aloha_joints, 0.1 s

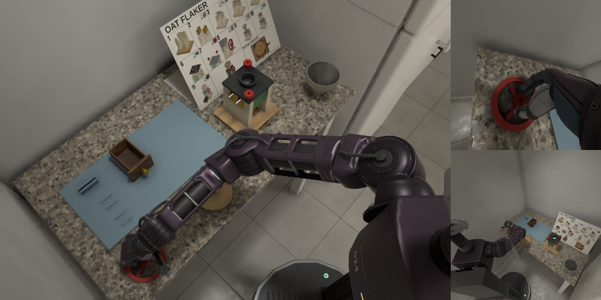R joints 54 29 -74 76 39 -58 47, 572 -112 32, -14 -1 -99, 99 9 -14, 36, tips 12 15 104, 20 63 105, 5 64 105, -8 34 56, -18 33 50. Torso joints 794. Base. Camera 361 116 1001, -1 -50 -87, -100 1 0
[0.936, 0.513, -1.285, 1.319, 0.685, -1.018, 0.817, 0.44, 0.012, 0.015, 0.104, 0.020, 0.063, 0.105, 0.005, 0.064, 0.105, -0.008, 0.034, 0.056, -0.018, 0.033, 0.050, 0.794, 0.000, 0.000, 0.000]

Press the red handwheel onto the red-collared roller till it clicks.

[0.916, 0.500, -1.287, 1.279, 0.671, -0.983, 0.810, 0.44, 0.013, 0.015, 0.105, 0.020, 0.063, 0.105, 0.005, 0.063, 0.105, -0.009, 0.034, 0.056, -0.018, 0.033, 0.050, 0.794, 0.000, 0.000, 0.000]
